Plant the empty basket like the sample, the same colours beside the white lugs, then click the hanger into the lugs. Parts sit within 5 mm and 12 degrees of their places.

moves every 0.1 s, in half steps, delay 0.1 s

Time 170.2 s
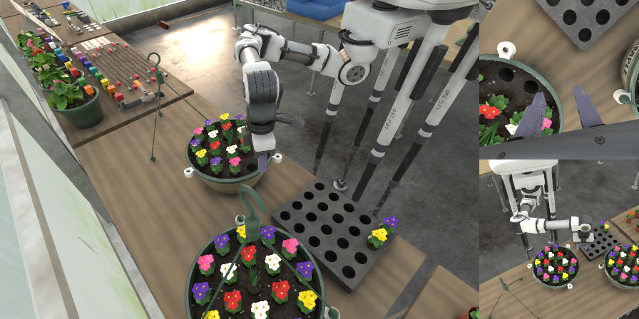C547 R512627364500600500513500401039e509582452

R595498444
R595500444
R595500444
R597500446
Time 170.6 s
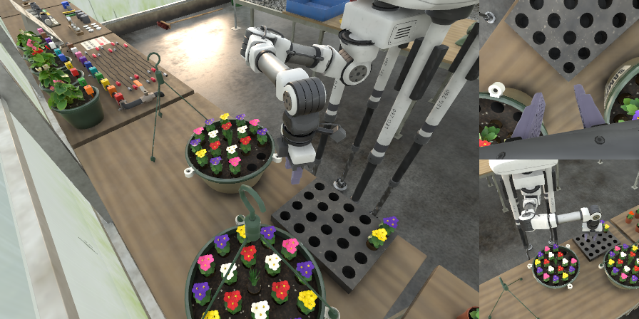C547 R531626352500600500513500401042e512580439

R595500444
R595502444
R595504444
R597508446
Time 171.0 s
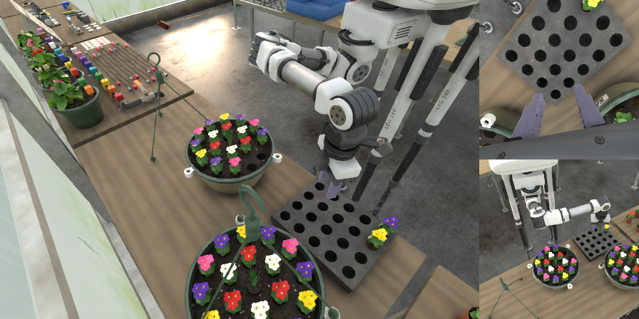C547 R551627341500600500513500401042e519578424

R595516444
R594524446
R588540449
R580552455
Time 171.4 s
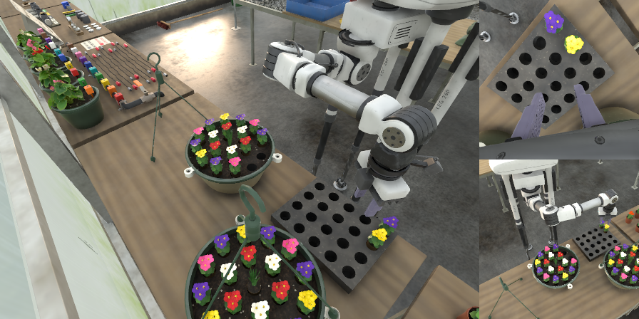C547 R570631329500600500513500401042e528580408

R562566465
R542570477
R521558487
R507538496
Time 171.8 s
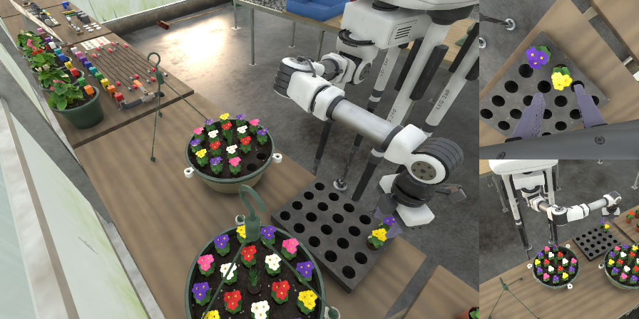C547 R579645324500600500513500401042e532586400

R503518500
hold
R500500500
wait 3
R500512500
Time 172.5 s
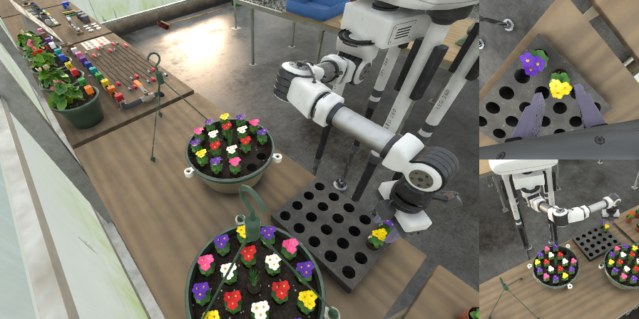C547 R579647324500600500513500401042e532587400

R500526500500500500497
R500544500
R501552499
R500546500
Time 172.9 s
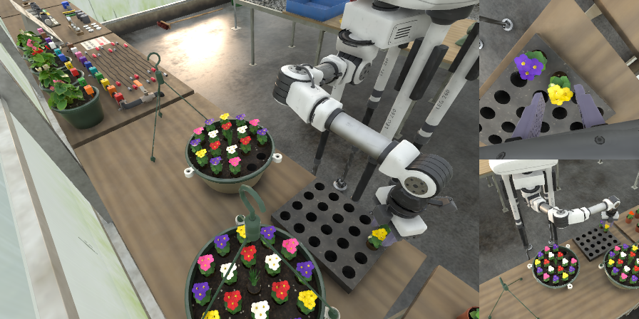C547 R579655324500600500513500401039e531591399

R500530500500500500497
R500516500
R500506500500500500497
hold
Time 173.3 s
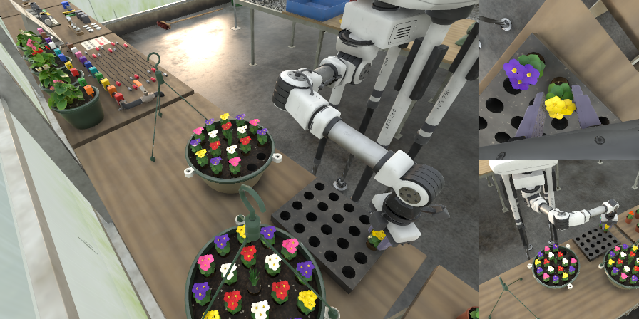C547 R579659323500600500513500401033e531593399

R500500500500500500497
hold
hold
R500500500500500500496
R500500500500500500509
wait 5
R500488500
R500470500
R497442500
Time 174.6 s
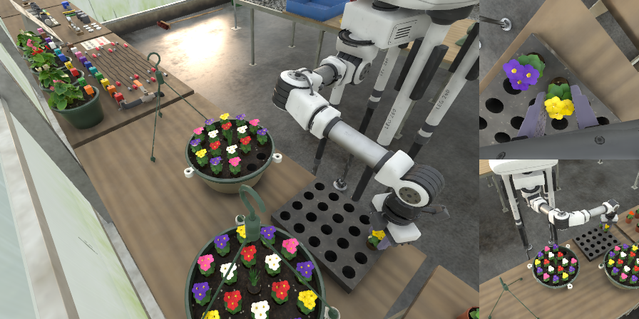C547 R580657323500600500513500401033e531592399

R497418500
R496398501
R493392507
R481392520
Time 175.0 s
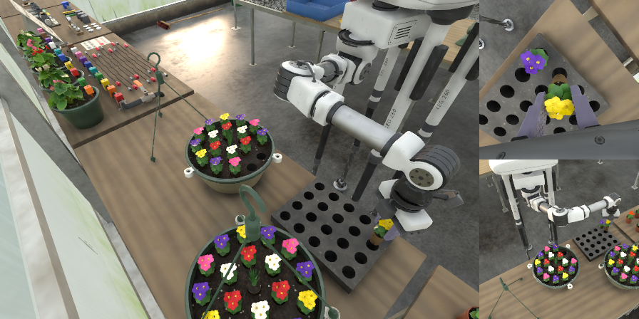C547 R579640324500600500513500401033e532583401

R467398535
R449414550
R438430562501500501500
R428450569
